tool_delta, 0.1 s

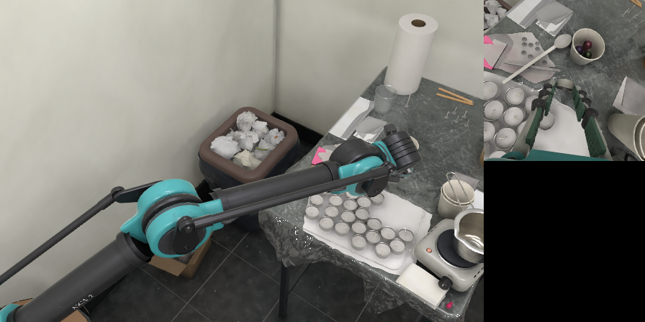R 354 941 771, 20 85 49, 96 -8 -25, 35. Camera 993, -3 75 66, 100 4 0

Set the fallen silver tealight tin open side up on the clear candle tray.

R501503489498490485496
